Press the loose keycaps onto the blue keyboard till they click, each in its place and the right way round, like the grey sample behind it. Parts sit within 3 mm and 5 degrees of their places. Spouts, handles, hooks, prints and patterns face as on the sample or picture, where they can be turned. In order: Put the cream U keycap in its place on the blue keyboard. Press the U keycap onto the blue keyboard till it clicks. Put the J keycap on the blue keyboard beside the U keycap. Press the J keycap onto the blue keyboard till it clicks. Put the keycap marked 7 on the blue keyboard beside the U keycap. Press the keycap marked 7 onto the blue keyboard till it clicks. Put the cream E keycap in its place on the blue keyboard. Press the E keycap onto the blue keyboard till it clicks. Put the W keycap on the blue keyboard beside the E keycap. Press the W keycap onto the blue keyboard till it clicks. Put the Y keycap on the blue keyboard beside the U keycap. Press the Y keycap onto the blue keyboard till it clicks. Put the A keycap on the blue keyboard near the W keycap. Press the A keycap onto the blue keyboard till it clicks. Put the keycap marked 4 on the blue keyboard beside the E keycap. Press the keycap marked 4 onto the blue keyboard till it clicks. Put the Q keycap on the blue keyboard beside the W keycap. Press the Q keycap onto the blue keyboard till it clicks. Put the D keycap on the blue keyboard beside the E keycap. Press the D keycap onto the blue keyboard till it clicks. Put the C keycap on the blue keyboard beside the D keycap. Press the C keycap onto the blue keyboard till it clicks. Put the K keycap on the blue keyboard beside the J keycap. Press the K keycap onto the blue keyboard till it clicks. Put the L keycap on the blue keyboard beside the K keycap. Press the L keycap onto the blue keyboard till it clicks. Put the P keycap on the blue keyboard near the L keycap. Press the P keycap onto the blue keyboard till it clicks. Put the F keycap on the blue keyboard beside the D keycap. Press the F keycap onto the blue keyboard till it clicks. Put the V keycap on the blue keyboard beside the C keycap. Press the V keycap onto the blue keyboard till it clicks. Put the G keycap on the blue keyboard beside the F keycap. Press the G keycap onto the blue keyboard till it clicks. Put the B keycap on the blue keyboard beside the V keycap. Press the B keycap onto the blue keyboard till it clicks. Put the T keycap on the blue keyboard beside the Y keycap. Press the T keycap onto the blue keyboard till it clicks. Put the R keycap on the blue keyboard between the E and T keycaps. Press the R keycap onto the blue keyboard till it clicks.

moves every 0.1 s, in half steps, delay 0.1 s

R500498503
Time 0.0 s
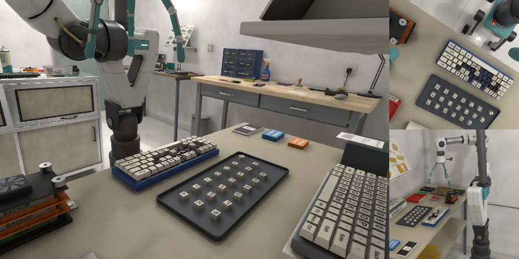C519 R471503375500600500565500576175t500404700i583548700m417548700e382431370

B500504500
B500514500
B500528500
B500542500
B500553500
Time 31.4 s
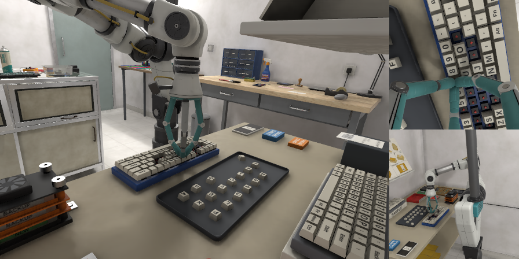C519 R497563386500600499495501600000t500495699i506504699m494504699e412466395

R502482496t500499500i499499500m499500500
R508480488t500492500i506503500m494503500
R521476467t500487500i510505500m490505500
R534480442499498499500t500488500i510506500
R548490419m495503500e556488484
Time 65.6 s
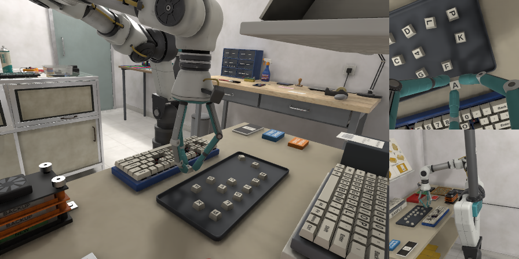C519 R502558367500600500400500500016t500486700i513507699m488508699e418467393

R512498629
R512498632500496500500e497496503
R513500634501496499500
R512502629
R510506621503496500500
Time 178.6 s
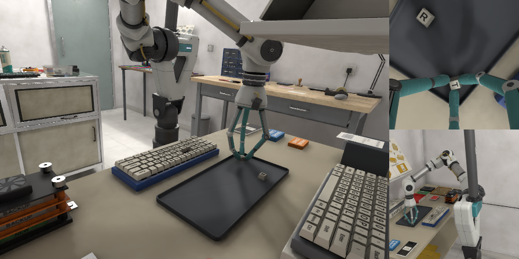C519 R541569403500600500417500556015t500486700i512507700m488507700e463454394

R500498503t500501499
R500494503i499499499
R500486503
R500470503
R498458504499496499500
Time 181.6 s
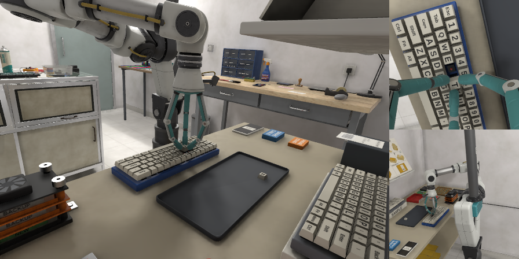C519 R498560395500600500505500400015t500486699i512507699m488507700e411475393

R498508504
R498510504
Rt500501500
Ri499500500m501500500
Rt500499500i501500500m499500500
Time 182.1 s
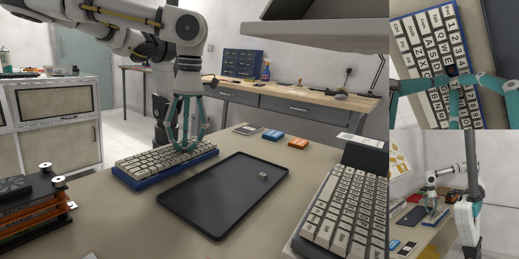C519 R498562395500600501504501400016t500485699i512507699m488507700e411476393

Ri501501500m499501500
Rt500498500i502501500m498501500
Rt500497500i503502500m497501500
Rt500498500m497502500
hold
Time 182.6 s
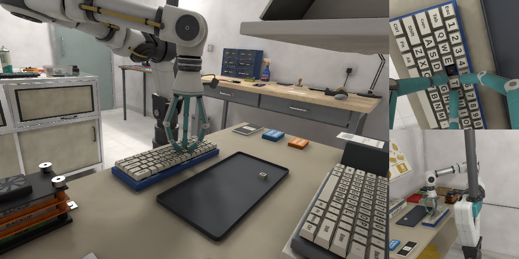C519 R498562395500600501504501400023t500482699i516509700m484509700e411476393

R500496503
R500492503t500499500
R500488503
hold
hold
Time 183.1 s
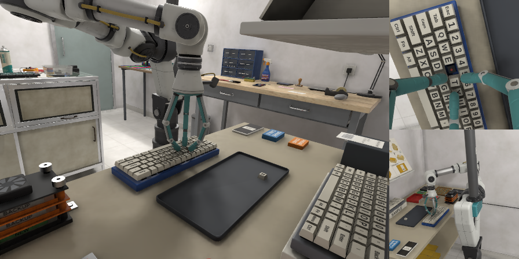C519 R498561395500600501504501400024t500481699i516509700m484510700e411475393

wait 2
R499498501t500505500i495498500m505497500
R500498500
R500500500t500505500i495497500m505497500
Rt500505500i496497500m505497499
R500500503t500505500i496497500m505497500
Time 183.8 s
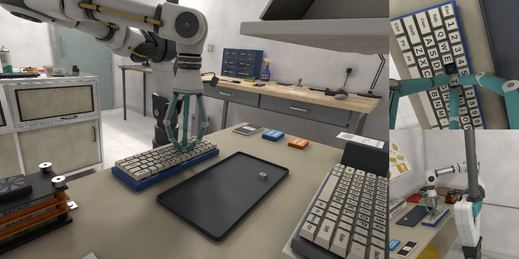C519 R498561395500600501504501400013t500487699i511506700m489507700e411476393

R500500503t500505500i495497500m505497500
R500502503t500505500i495497500m504497500
R500502503t500505500i495497500m505497500
R500502503499492499500t500505500
R500502503499482499500t500502499i497498498m504498498
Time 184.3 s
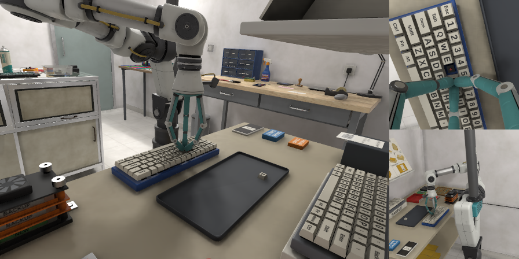C519 R498562394500600501504501400000t500494700i505503700m494503701e411476393

R500502503500476500500t500503499i496498498m504498498
R500500503500474500500i495497498
R500492503499482501500m504498499
R499486501
R490480495500496500500
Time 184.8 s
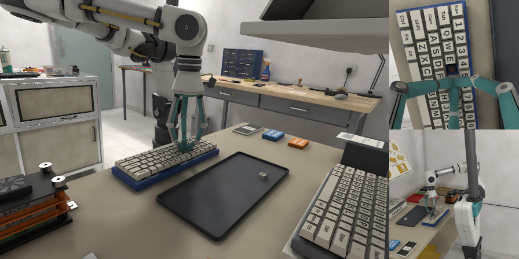C519 R498562394500600500519500402000t500494700i505503700m495503700e410476393

R484478488
R485482489
hold
hold
R500498503
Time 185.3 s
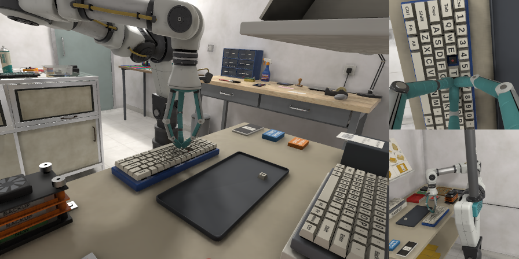C519 R496559393500600501520501402000t500494700i505503700m495503700e407477394

hold
hold
hold
R509504510e504506496
R515510516
R515518516
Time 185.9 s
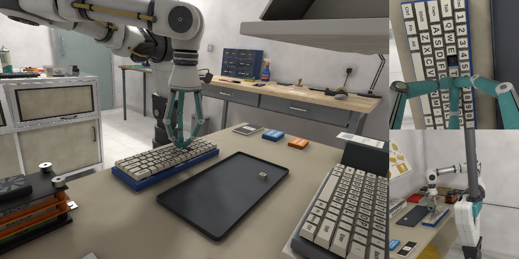C519 R497560393500600501520501402000t500494700i505503700m495503700e409477394

R509520510
R503522506
R500522503
R500528503
R500534503
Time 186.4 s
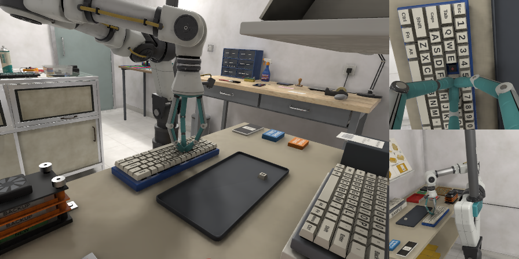C519 R498563394500600500520500402000t500494700i504503699m494503700e410477393

R500534503
hold
hold
R500510500
R500490500
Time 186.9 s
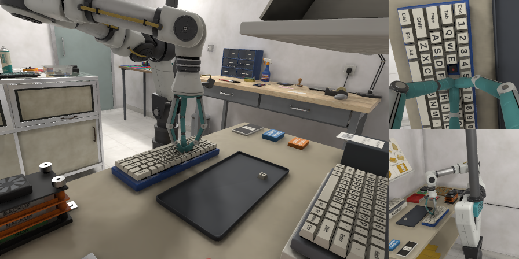C519 R498563395500600500520500402000t500495699i504504699m493504700e410477393

R503482500500504500500t500498500i500499500m502498499
R508480500500510500500t500492500i507503500m495503499
R523476498499524499500t500488500i511506500m490506499
R540476493497540497500t500489500i510506500m490506500
R563482486496560496500e550466490
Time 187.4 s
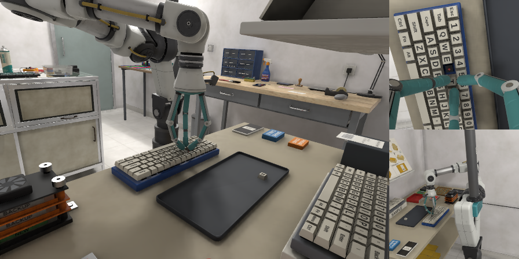C519 R501560393500600500509500400021t500483700i514508700m486508699e413473393

R579488480496576493500
R595494476498586491500
R603496474496592490500
R609498471498594489500
R609500471498596489500e595472495
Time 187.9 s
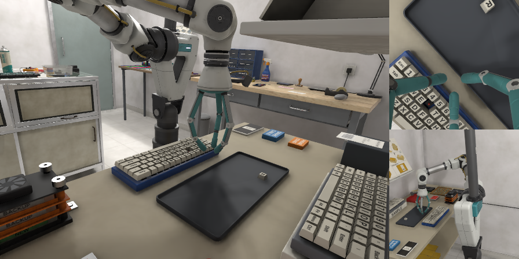C519 R520558387504600496450499413025t500481699i516509699m484509700e431463390

R608504470499596487500
R606510471501594486500
R598520474501592486500
R585526477502590485500
R566528483502580487500
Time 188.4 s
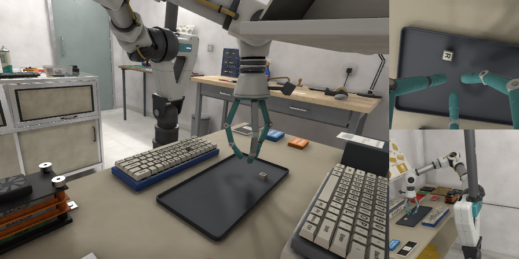C519 R544562380509599492405506470025t500481699i516509699m484509700e452459390

R546526488503568489500e543510499
R527520494502548493500e526510498
R513514499500530494500e510512496
R504506502500514497500
R500500503
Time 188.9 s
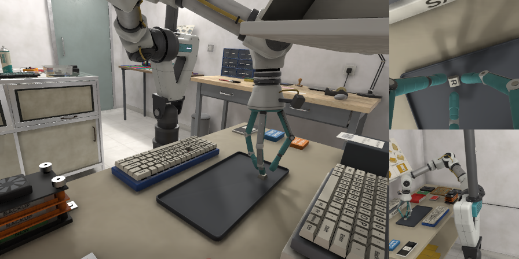C519 R549566378511599490401510498025t500481699i516509699m484509700e458460390

hold
hold
R501508504
R503518506499500499500
R501522504
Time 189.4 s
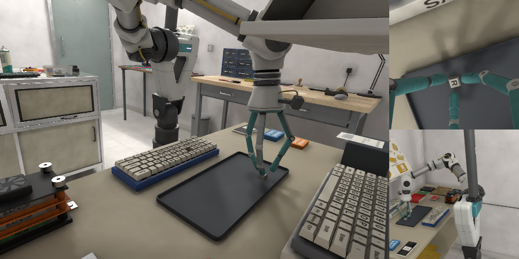C519 R549567378511599490401511498025t500481699i516509699m484509700e459461390

R500518503t500502500i498499500m503498500
R500508503t500504500i496497500m504497500
Rt500504500m504497500
Rt500504500i496498500m505498500
Rt500504500i496498500m505498500
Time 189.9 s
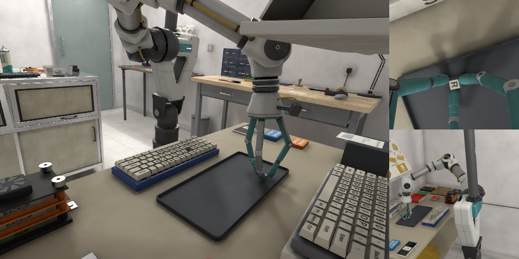C519 R549570378511599490401511498015t500485700i512507700m489507700e459461390

Rt500501499i498499499m502499499
hold
R500492503
R500486503t500501500
R498470504500498500500
R496458504500496500500
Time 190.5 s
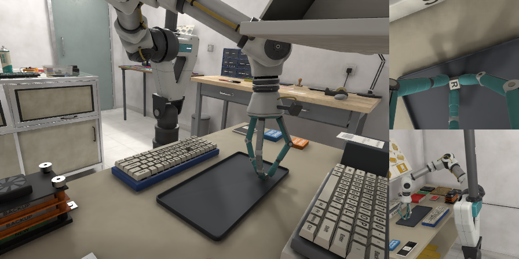C519 R549568378511599490401511498016t500485699i512507699m488507699e459461390

R487448506500488503500
R474446513498476504500
R457454521497456508500i499499500
R436468528498440510500
R418482534498424513500m501499500e423516492
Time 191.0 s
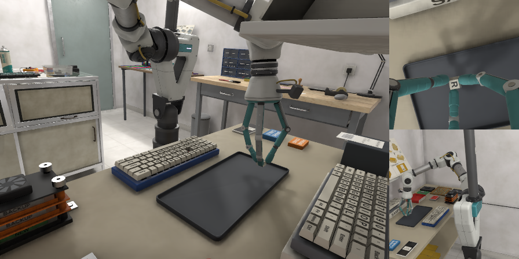C519 R544559380510599491402508481016t500485699i512507699m488507699e451457391

R405492538498416513500e413528490
R397498542499410514500
R396498543499408514500
R394500544501408513500
R396502543502408511500
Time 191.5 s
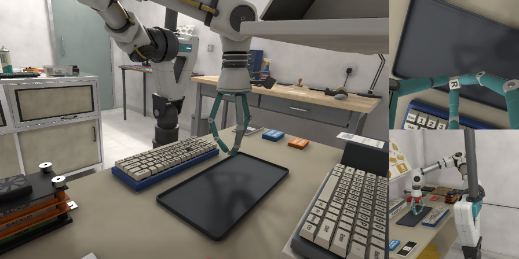C519 R524558388506600495431500428016t500485699i512507700m488507700e432462391

R402504543504408510500
R410508538504412510500
R426508532502422509500e435548505
R444508524501434507500e447542504
R464506519503452506500
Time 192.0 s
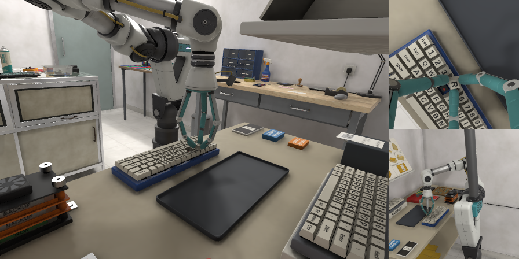C519 R505560397502600499487499401016t500485699i512507700m488507700e416471392

R480504510501470504500
R493500507
hold
hold
R501502504500494500500
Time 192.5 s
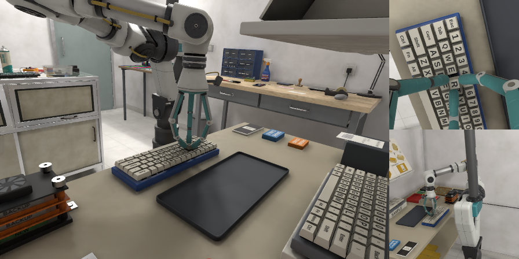C519 R501561398499600500504500400016t500485699i512507700m488507700e414473392

R501506504500488500500
R501508504
hold
R500500503500498500500t500501500i499500500m501500500
Rt500499500i501500500m499500500
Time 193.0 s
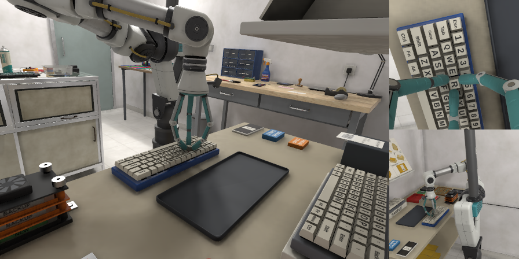C519 R501562398499600500510500401016t500485699i513507700m488507700e415473392

Rt500498500i501501500m499501500
Rt500497500i502501500m498501500
Ri503502500m496502500
Rt500499500m497502500
hold
R500496503
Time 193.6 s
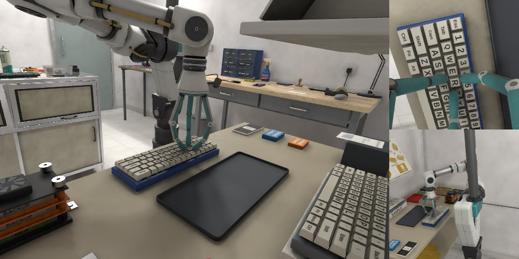C519 R501562398499600500510500401024t500482699i516509700m484509700e414473392

R500492503
R500488503
hold
hold
hold
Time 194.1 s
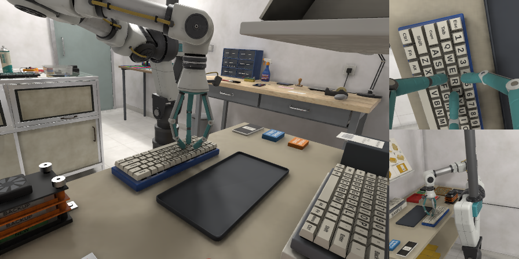C519 R501561398499600500510500401024t500482699i516509700m484509700e414473392

hold
R501498501t500505500i495497500m505497500
R503500500
Rt500505500i495497500m505497500
Rt500505500i495497500m505497500
Ri495497500m505497500
R500500503t500505500i495497500m505497500
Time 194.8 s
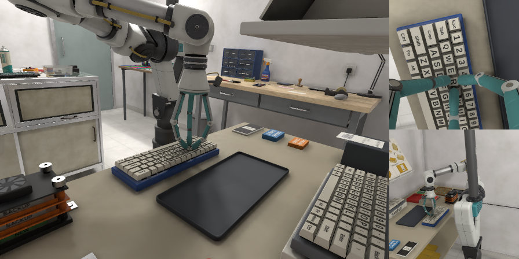C519 R501561398499600500510500401006t500490699i508505700m492505700e415472392

R500504503t500505500i495497500m505497500
R500510503t500505500i495497500m505498500
R498514504t500505500
R498520504t500502499i496498498m504498498
R497530503t500503499m504498499
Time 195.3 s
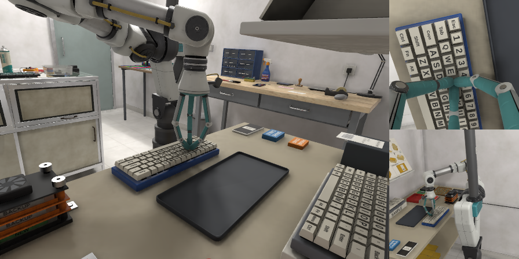C519 R502562398500600500510500401000t500494700i505503700m495503700e415473392

R499536501i496498499
R499536501
hold
Rm504497500
hold
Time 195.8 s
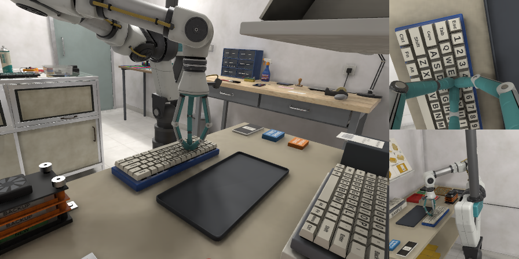C519 R502563398500600499510499401000t500495699i505503699m495503699e415472392

hold
R497510500
R499490501t500501500i497498500m504498500
R499480501t500489502i508504502m492504502
R497472503t500470502i528517502m471517502
R494454503t500461501i541524500m459524500
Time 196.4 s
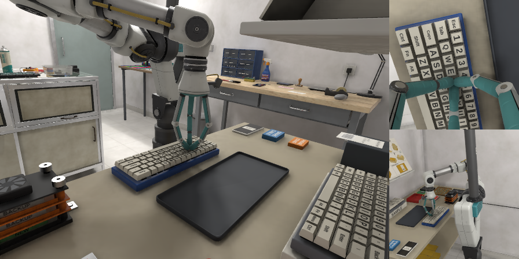C519 R501561398499600500510500401008t500488701i509505701m492505701e415472392

R490438498t500462498i535520498m465520498e474506507
R479414486t500478498
R466396477
R454386467
R445384463
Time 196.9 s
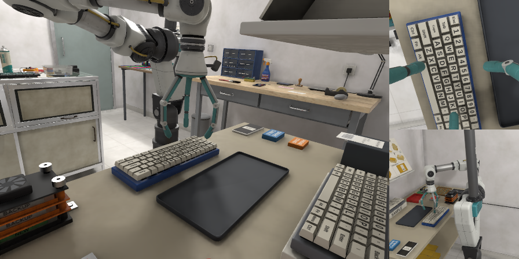C519 R498546395500600500510500401100t500444700i549528699m451528699e408473395

R441396459
R440412457
R444438462
R451462466
R464482476
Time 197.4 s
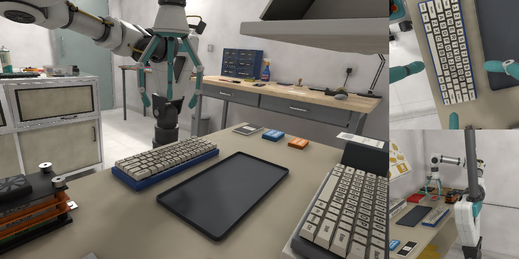C519 R485527386500600501510501401100t500444700i549528699m451528699e400478398

R478492485
R489496494
hold
hold
hold
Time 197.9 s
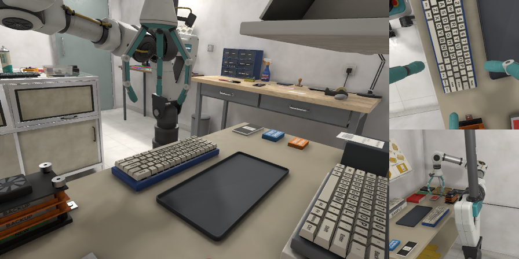C519 R481526383500600500510500401100t500444700i549528699m451528699e398480399

hold
hold
hold
hold
hold
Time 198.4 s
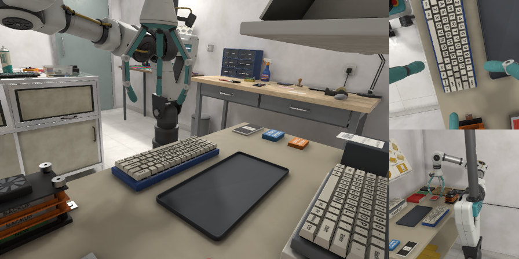C519 R481526383499600500510500401100t500444700i549528699m451528699e398479399

hold
hold
hold
hold
hold
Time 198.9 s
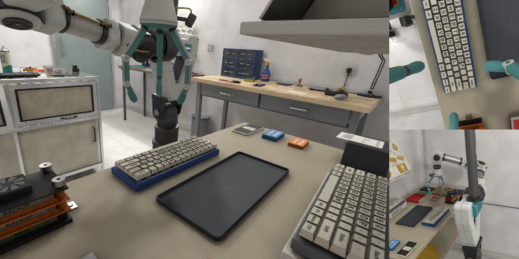C519 R481526383499600500510500401100t500444700i549528699m451528699e398479399

done
